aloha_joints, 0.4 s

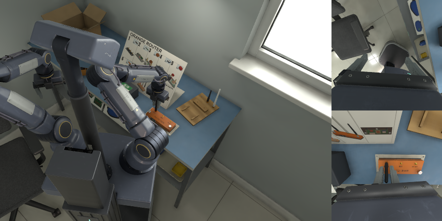R joints -61 71 -86 117 61 63 158, 398 -185 89, 0 0 -100, -45 -89 0, 17. L joints -8 -11 -14 125 -25 66 29, 280 300 213, 0 0 -100, 41 -91 0, 110. Torso joints 485. Base. Camera -443 -239 1119, 62 0 -79, 11 -99 8
[-0.139, -0.196, -0.237, 2.187, -0.436, 1.147, 0.506, 1.00, -1.066, 1.238, -1.504, 2.037, 1.066, 1.091, 2.760, 0.15, 0.485, 0.000, 0.000, 0.000]

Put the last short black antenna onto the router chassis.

[-0.139, -0.197, -0.236, 2.187, -0.436, 1.148, 0.505, 1.00, -1.145, 1.180, -1.639, 1.989, 0.940, 1.217, 2.820, 0.15, 0.485, 0.000, 0.000, 0.000]
